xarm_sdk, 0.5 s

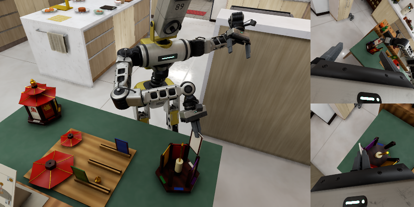R 555 -47 279, 57 6 -82, 11 -99 0, 3. L 304 311 496, 74 -32 -59, -15 -94 32, 110. Base. Camera 1049 -472 953, -71 31 -63, 37 93 3
right.set_servo_cartesian([554.9, -46.7, 278.9, 179.9, -34.7, 6.5])
right.set_gripper_position(22)
left.set_servo_cartesian([304.4, 310.7, 495.8, 151.6, -48.1, 12.6])
left.set_gripper_position(850)
base.move(0.0, 0.0, 0.0)

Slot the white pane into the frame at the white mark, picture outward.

right.set_servo_cartesian([554.6, -46.6, 247.0, 179.8, -34.9, 6.6])
right.set_gripper_position(0)
left.set_servo_cartesian([304.3, 310.7, 495.9, 151.6, -48.1, 12.6])
base.move(0.1, 0.1, 0.0)
